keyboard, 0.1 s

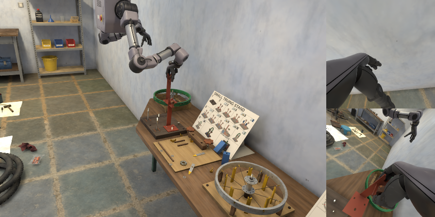R 88 569 1722, 0 100 0, -45 0 89, 36, tips 15 21 124, 23 72 126, 5 72 126, -12 43 55, -28 41 51. L -134 469 2407, 0 100 0, -66 0 -75, 96, tips 15 12 123, 26 -105 124, 5 -106 125, -16 -106 122, -40 -102 103. Base. Camera 871, 3 42 90, 100 -6 0

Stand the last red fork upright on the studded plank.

R> f9 x15 L> a1 f8
